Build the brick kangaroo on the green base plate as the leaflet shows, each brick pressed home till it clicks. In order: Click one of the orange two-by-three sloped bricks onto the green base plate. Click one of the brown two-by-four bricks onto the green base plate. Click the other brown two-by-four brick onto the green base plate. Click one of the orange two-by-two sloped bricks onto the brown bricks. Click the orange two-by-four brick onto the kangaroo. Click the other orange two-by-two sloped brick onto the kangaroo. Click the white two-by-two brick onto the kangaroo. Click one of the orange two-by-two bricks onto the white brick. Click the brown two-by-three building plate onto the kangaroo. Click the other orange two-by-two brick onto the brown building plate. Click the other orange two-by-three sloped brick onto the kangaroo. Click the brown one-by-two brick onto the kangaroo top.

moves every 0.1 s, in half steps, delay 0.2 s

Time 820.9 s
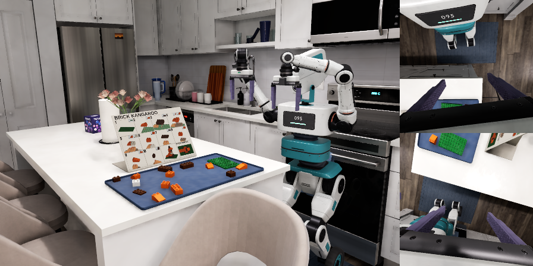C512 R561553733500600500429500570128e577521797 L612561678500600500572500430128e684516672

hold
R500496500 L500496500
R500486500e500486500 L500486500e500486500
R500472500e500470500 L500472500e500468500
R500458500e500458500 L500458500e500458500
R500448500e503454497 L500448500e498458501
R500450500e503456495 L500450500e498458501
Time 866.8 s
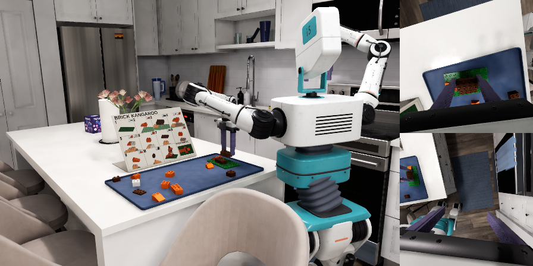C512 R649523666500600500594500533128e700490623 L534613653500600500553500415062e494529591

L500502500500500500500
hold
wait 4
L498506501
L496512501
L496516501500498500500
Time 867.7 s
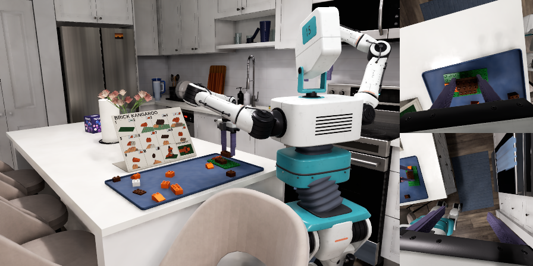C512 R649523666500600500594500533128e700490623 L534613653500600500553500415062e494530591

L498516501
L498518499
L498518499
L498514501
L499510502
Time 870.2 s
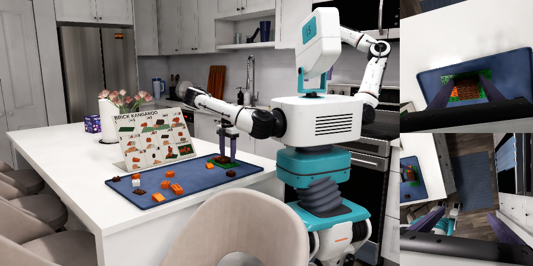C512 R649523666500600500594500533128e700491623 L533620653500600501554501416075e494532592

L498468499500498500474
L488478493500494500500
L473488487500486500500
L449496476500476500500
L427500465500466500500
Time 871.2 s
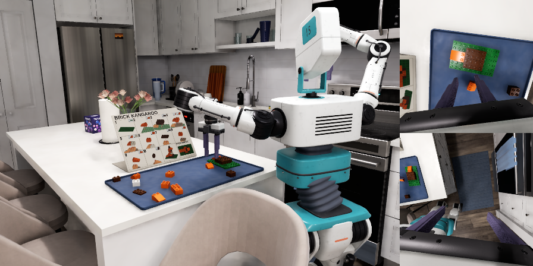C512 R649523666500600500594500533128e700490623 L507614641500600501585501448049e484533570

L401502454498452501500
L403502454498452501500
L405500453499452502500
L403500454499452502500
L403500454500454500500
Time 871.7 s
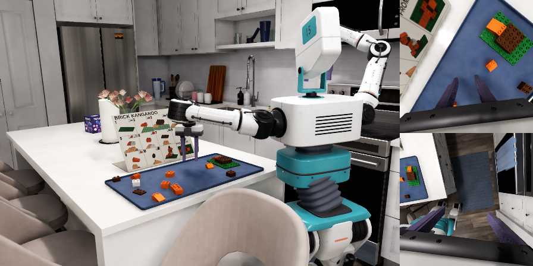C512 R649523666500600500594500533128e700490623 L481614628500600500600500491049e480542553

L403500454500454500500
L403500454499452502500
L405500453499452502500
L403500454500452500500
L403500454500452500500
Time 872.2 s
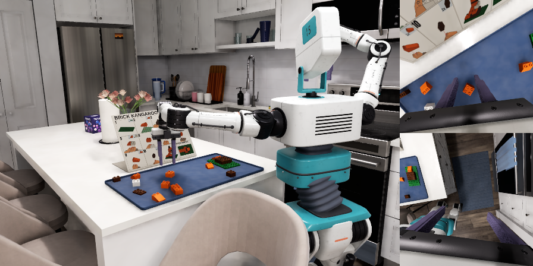C512 R649523666500600500594500533128e700490623 L454614616500600500593500536049e479546545

L405502455499454502500
L411502460499456502500
L421502465499460502500
L440506474499472502500
L462508484501484502500
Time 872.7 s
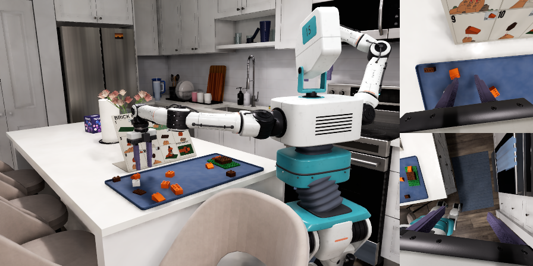C512 R649523666500600500594500533128e700490623 L429614604501600500570499571049e479547548

L481508493501492502500
L494506500
L499504502
L500504500
hold
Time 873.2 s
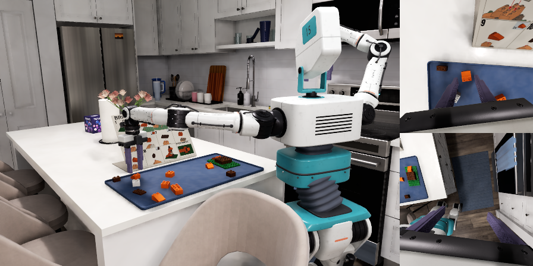C512 R649523666500600500594500533128e700490623 L424616602500600500564500577049e479547550

hold
hold
L502514501
L502528499
L501530498
L502524499500500500460
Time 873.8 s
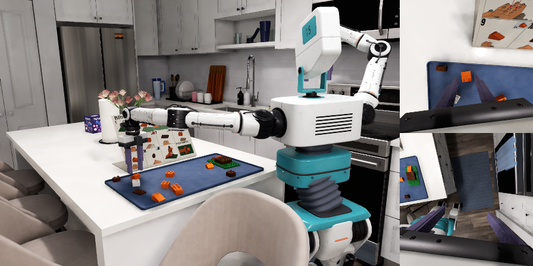C512 R649523666500600500594500533128e700490623 L424618602500600500564500577049e479548550

L500514500500500500460
L500506500500500500460
L500502500500500500460
hold
hold
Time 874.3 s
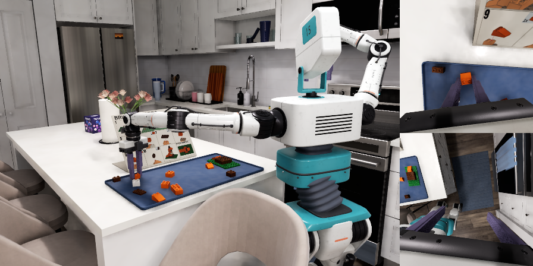C512 R649523666500600500594500533128e700490623 L424623601500600500564500577030e479549550

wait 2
L505496503
L512488507
L528480517500502500500
L548474527500504500500
L570470538500506500500e503490480
L585470546499508498500e503486489
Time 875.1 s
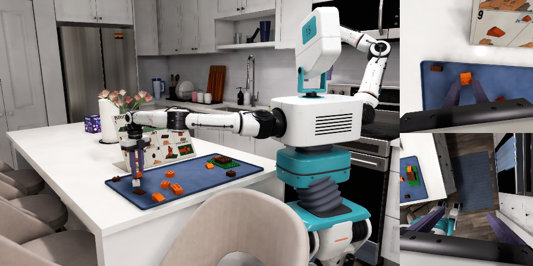C512 R649523666500600500594500533128e700490623 L429620604500600500565500576030e479548547

L591474548499508498500
L594478549499508498500
L593486552501508498500
L593494552501508498500
L593500552499510498500
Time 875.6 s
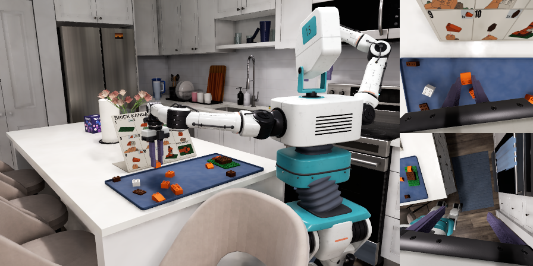C512 R649523666500600500594500533128e700490623 L452612616499600500570501571030e479546547

L595500551499510498500e502480535
L595500551501508498500
L593500552502508499500
L592500550500508500500
L592500550500508500500
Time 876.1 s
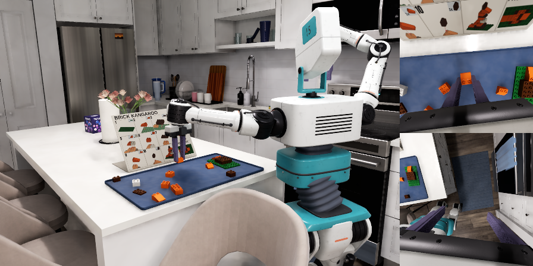C512 R649523666500600500594500533128e700490623 L478612630500600500576500565030e480541557

L593500552501508498500e514478561
L593500552501508498500e519474565
L592500550500508500500
L592500550500508500500
L585500548501508498500
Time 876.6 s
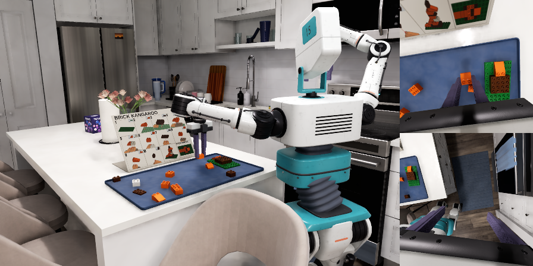C512 R649523666500600500594500533128e700491623 L503612644500600500581501559030e485535574

L575500540501508498500
L553500530
L532504517500502500500
L515504508
hold
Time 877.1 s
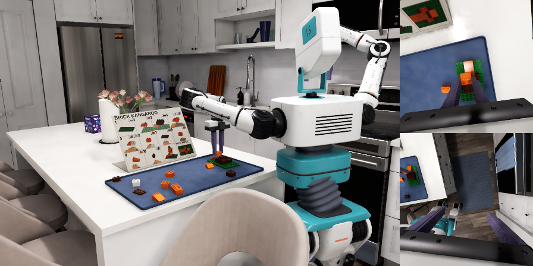C512 R649523666500600500594500533128e700491623 L523613654500600499584500554030e491534588

L500502500
hold
hold
hold
L498500501
hold
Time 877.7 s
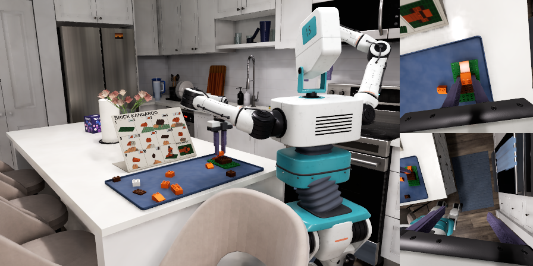C512 R649523666500600500594500533128e700491623 L524613655500600500584500554030e491534588

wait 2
L500504500
L500506500
L500508500
L500506500
L500506500
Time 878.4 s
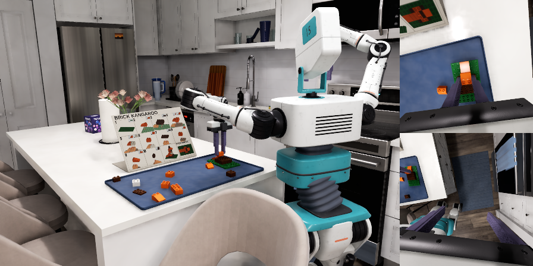C512 R649523666500600500594500533128e700491623 L524614655500600500584500554030e491534589

L500508500
L500512500
L500516500
L500522500
L500524500
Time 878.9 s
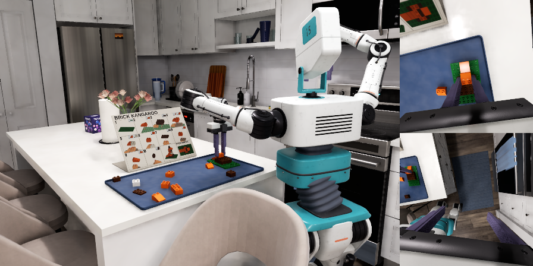C512 R649523665500600500594500533128e700490623 L524616655500600500584500554030e491535589

hold
hold
hold
L500512500
L500502500500500500513
L500500500
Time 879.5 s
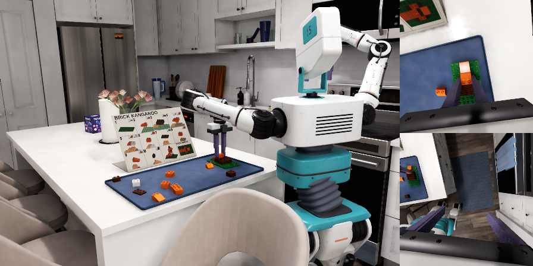C512 R649523665500600500594500533128e700491623 L524616655500600500584500554030e491535589

hold
hold
hold
hold
L500498500
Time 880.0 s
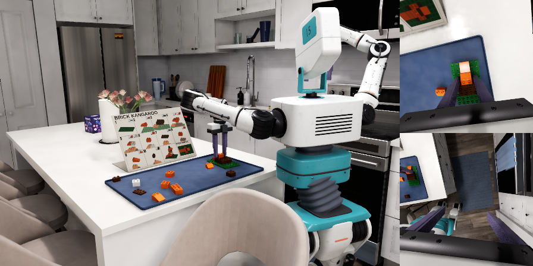C512 R649523666500600500594500533128e700491623 L524616655500600500584500554043e491535589

L500490500
L500480500
L500474500e503482497
L499472498500502500538
L495480489500506500500
L486490475500512500500
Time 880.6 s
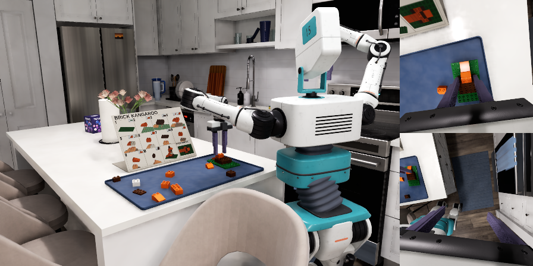C512 R649523666500600500594500533128e700490623 L524612655500600500584500554043e491532588

L475496451500526500500
L463498432500536500500
L456500417500544500500
L452502408498548501500
L451502406498550501500
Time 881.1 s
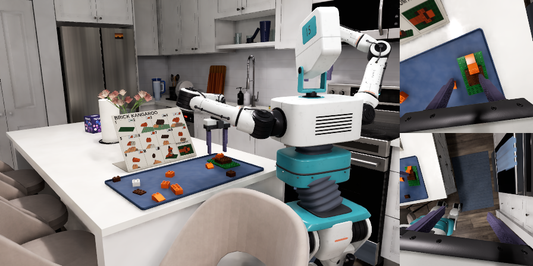C512 R649523666500600500594500533128e700490623 L517609643500600501594500534081e484535572

L451500406498550501500
L451500406498550501500
L449500405498550501500
L449500405498550501500
L451500404498550501500
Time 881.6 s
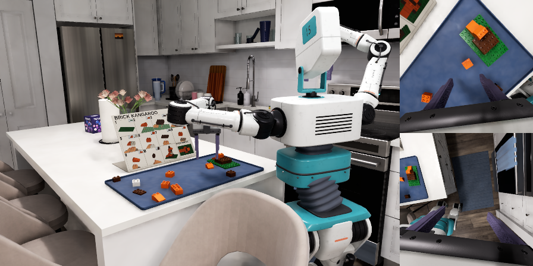C512 R649523666500600500594500533128e700490623 L504610617500600501599500487081e480547542

L451500406498550501500
L449500407496550501500e533566415
L449502405496550501500e540566423
L451504406498550499500e546548424
L451506404498550501500e551524426
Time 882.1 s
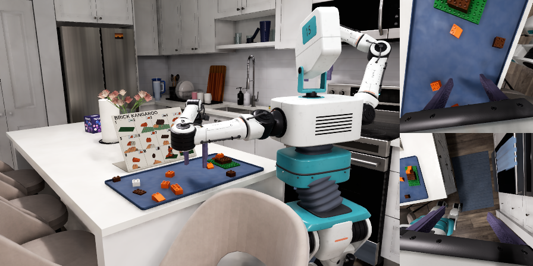C512 R649523666500600500594500533128e700491623 L490610592500600501582501443081e488564517

L449508405496548501500e552504428
L451510412498544501500e551484433
L458514423498540501500e547470442
L468516443499530502500e537470458
L480514466499520502500e522474475
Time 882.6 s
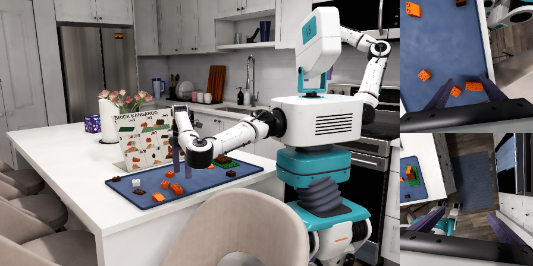C512 R649523666500600500594500533128e700490623 L477612567501600501550500413081e502565497

L491514484498510501500e509480489
L497512497e503480495
L500510500e501482498
L500508500e501486498
Le503496497
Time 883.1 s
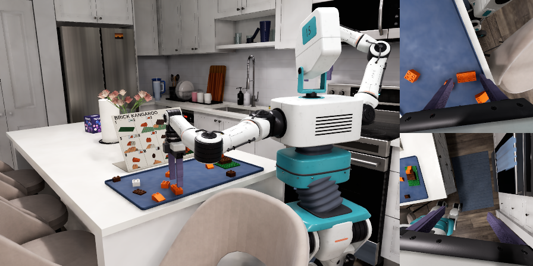C512 R649523666500600500594500533128e700491623 L473616560500600500538500408081e505559493

hold
hold
hold
L500514500
L500526500
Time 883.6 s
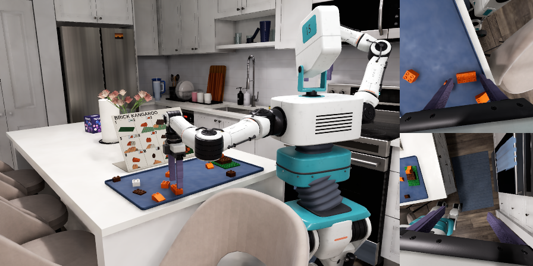C512 R649523666500600500594500533128e701490623 L473616560500600500539500408081e505559493

L500528500
L502522499500500500460
L501514502500500500460
L500506500500500500460
L500502500501500502460
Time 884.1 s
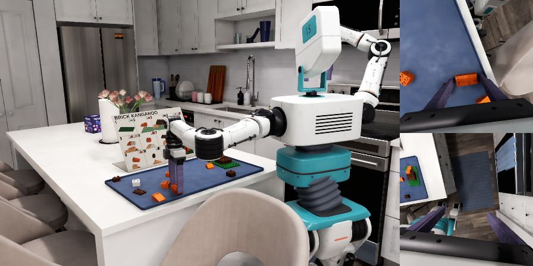C512 R649523666500600500594500533128e701490623 L474622560500600500539500408081e506558493

L500500500501500502460
L500502500500500500490
L500502500500500500490
L500502500500500500490
hold
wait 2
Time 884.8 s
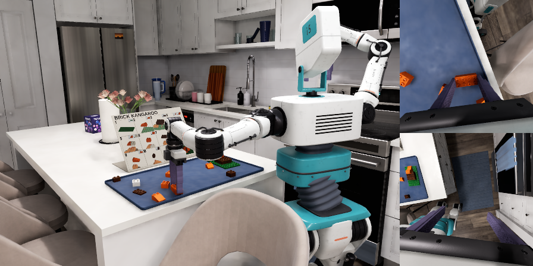C512 R649523666500600500594500533128e701490623 L474622561500600500539500408062e506558493

hold
L501490504
L507476510500504500500
L519460530500514500500
L530450552500524500500e465502531
L542448571500532500500
L550454583499538498500
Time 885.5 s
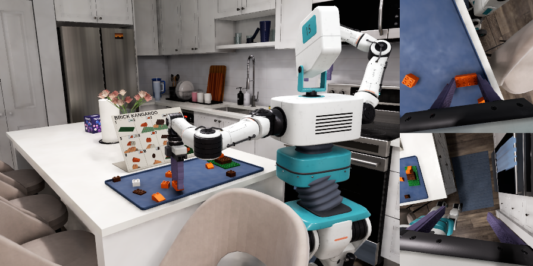C512 R649523666500600500594500533128e701490623 L476616565499600500532500405062e502558496

L554468590499540498500
L555484592499540498500
L557496592502542499500
L557500592502542499500
L557500592502542499500
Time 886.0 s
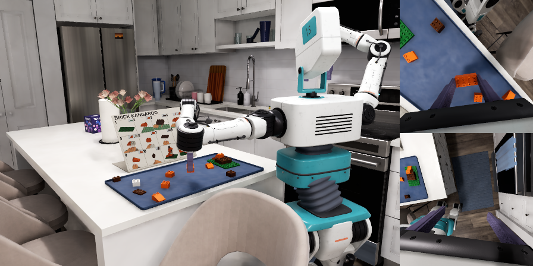C512 R649523666500600500594500533128e700490623 L490607588500600499496499400062e486555518

L555500592502540499500
L555500592502540499500
L555500592502542499500e487488610
L555500592502542499500e496486612
L555500592502542499500e506486611
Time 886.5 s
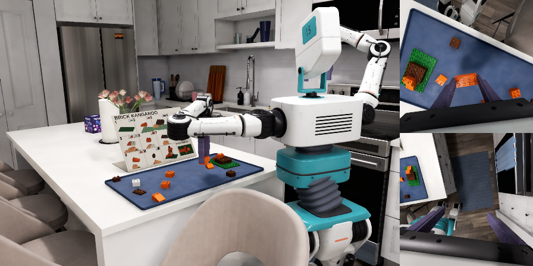C512 R649523666500600500594500533128e700490623 L506607613500600500458500409062e479552548

L557500592500540500500e511492607
L554498590502540499500e521492604
L552500585502538499500
L545502574502534499500
L533502555502526499500
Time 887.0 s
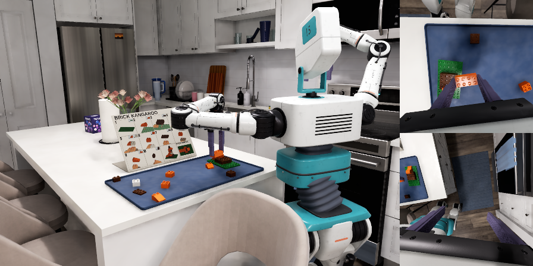C512 R649523666500600500594500533128e700490623 L521607638500600499427500432062e483549577

L519504534502516499500
L509504516
hold
L501502502500500500500
L500502500
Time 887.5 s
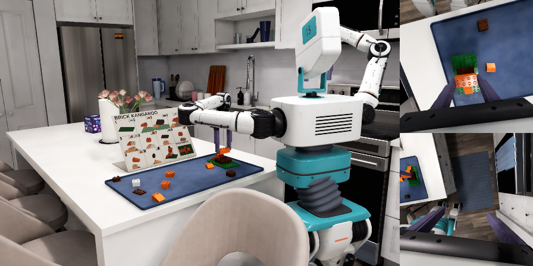C512 R649523666500600500594500533128e700490623 L528608649500600500416500445062e487550586

hold
hold
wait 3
L500506500
L500510500
L498516501
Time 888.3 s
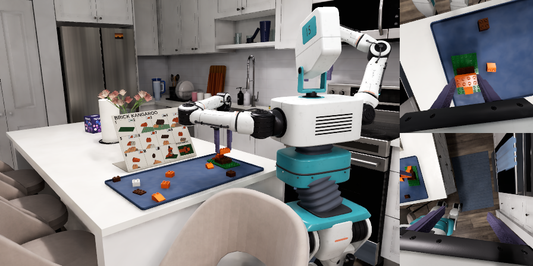C512 R649523666500600500594500533128e700490623 L528609649500600500416500446062e487550586

L498518501
L499518502
L499516502
L501514502
L500510500
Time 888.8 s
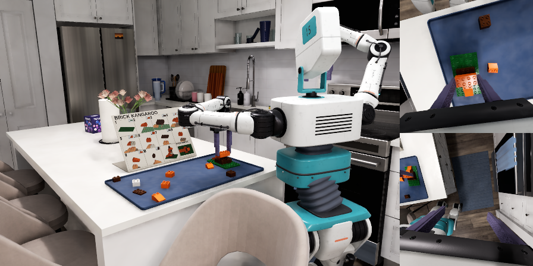C512 R649523666500600500594500533128e700490623 L527613649500600500416500445062e487552586

L500508500
L500508500
L500512500
L500518500
L500526500
